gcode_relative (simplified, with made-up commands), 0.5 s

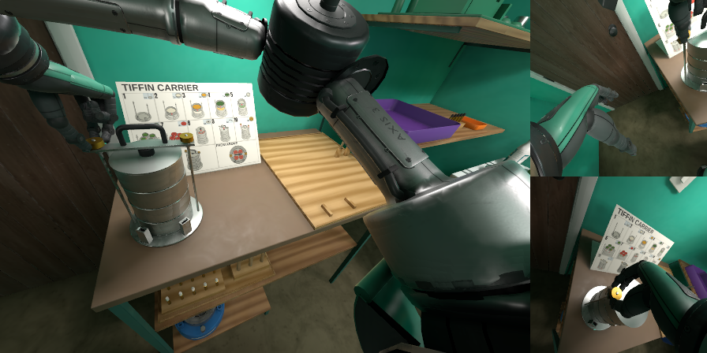R 577 13 246, -1 0 -100, 81 -59 -1, 19, tips 15 30 124, 25 63 126, 6 65 126, -10 41 56, -21 41 51. L 458 244 282, 0 0 -100, -100 0 0, 96, tips 15 12 123, 21 -106 124, 4 -106 125, -13 -107 122, -28 -104 102. Base. Head -35 29. Camera 162 -52 441, 60 -50 -62, -56 -82 11

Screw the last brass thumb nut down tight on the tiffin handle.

T1 G91 G1 X-1.3 Y-0.8 Z0.4 A0.4 B0.0 C24.0 S30.7
T1 M100 (thumb) 0.9 -6.1 0.3
T1 M100 (index) -0.7 7.1 -0.6
T1 M100 (middle) 0.0 5.0 -0.7
T1 M100 (ring) 0.1 -2.6 4.3
T1 M100 (little) -0.4 -1.0 3.0
M100 (base) 0.1 0.0 0.0
